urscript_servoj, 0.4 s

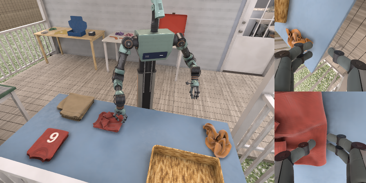R joints 10 20 87 17 -99 -67, 465 -378 834, -3 -6 -100, 41 91 -6, 22, tips 0 -18 142, 12 21 145, -12 21 145. L joints -20 38 131 32 -67 22, 440 279 961, 58 -18 -80, -81 0 -59, 32, tips 0 25 145, 12 -24 147, -12 -24 147. Torso joints 797. Base. Camera 1324 -424 1761, -79 17 -59, 21 98 1
servoj([0.1811, 0.3530, 1.5151, 0.2925, -1.7258, -1.1770]) # right
rq_move(210) # right
set_thumb([0.000, -0.018, 0.142]) # right
set_index([0.012, 0.021, 0.145]) # right
set_middle([-0.012, 0.021, 0.145]) # right
servoj([-0.3483, 0.6647, 2.2927, 0.5499, -1.1616, 0.3843]) # left
rq_move(191) # left
set_thumb([0.000, 0.025, 0.145]) # left
set_index([0.012, -0.024, 0.147]) # left
set_middle([-0.012, -0.024, 0.147]) # left
set_torso([0.797])
set_base([0.000, 0.000, 0.0000])

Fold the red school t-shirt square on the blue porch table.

servoj([0.1825, 0.3234, 1.4197, 0.2578, -1.6350, -1.1997]) # right
rq_move(175) # right
set_thumb([0.000, -0.029, 0.146]) # right
set_index([0.012, 0.027, 0.147]) # right
set_middle([-0.012, 0.028, 0.147]) # right
rq_move(190) # left
set_thumb([0.000, 0.025, 0.146]) # left
set_base([0.000, 0.000, 0.0001])
